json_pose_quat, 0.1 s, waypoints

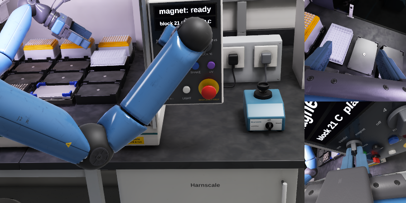R 669 -151 249, 36 82 -45, 57 -58 -58, 10. L 710 352 159, 65 -45 -62, -57 -82 0, 94. Camera -41 -1005 655, 54 72 -44, 77 -63 -8
{"right": {"position": [0.669, -0.151, 0.249], "rotation": [0.422, -0.831, -0.185, -0.313], "gripper": 0.010}, "left": {"position": [0.710, 0.352, 0.159], "rotation": [0.129, 0.858, -0.270, 0.417], "gripper": 0.094}}

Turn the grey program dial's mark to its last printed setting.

{"right": {"position": [0.670, -0.152, 0.249], "rotation": [0.451, -0.828, -0.159, -0.294], "gripper": 0.000}, "left": {"position": [0.711, 0.352, 0.159]}}
